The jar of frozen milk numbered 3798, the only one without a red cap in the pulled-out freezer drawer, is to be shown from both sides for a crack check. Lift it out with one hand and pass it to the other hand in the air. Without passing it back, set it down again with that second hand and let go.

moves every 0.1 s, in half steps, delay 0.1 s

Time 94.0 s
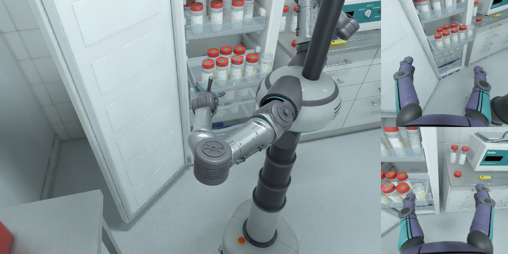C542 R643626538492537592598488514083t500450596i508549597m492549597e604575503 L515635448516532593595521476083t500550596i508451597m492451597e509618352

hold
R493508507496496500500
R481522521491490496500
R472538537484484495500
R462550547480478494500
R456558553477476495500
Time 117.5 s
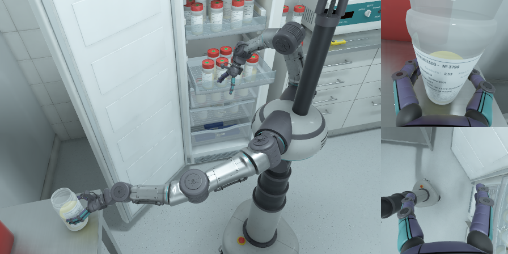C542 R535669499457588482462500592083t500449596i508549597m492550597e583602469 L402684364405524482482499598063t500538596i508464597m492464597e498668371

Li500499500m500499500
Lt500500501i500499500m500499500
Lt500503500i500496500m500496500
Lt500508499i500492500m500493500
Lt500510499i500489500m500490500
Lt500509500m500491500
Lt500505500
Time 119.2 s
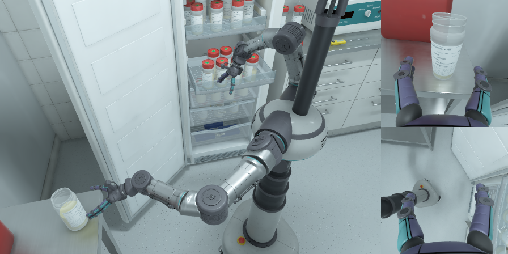C542 R535669499457588482462501592083t500449596i508549597m492550597e583602469 L421676367405524482481499598083t500550596i508451597m492451597e511661350

L544482509
L532486506
L517492504
hold
hold
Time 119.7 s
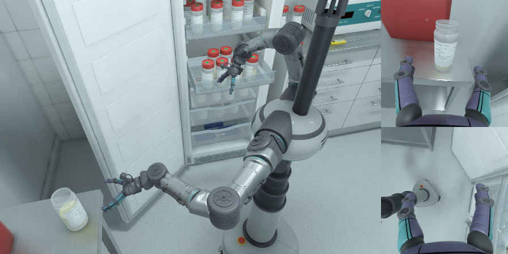C542 R535669499457588482462500592083t500449596i508549597m492550597e583602469 L431672369405524482482499598083t500550596i508451597m492451597e517656345

hold
hold
hold
L497500501
hold
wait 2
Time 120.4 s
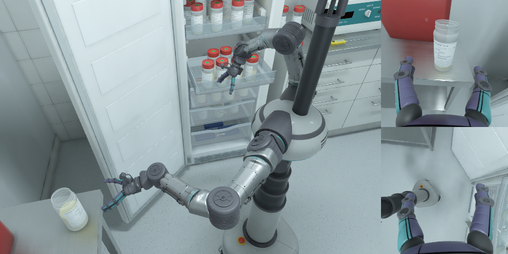C542 R535669499457588482462500592083t500449596i508549597m492550597e583602469 L431672370405524482482499598083t500550596i508451597m492451597e517656345

hold
hold
hold
hold
hold
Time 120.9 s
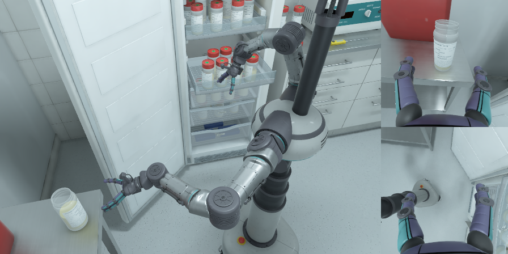C542 R535669499457588482462500592083t500449596i508549597m492550597e583602469 L431672370405524482482499598083t500550596i508451597m492451597e517656345

hold
hold
hold
hold
hold
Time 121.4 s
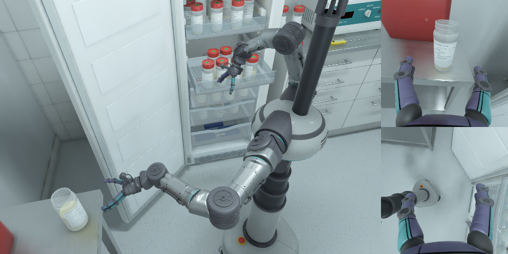C542 R535669499457588482462500592083t500449596i508549597m492550597e583602469 L431672370405524482482499598083t500550596i508451597m492451597e517656345

done
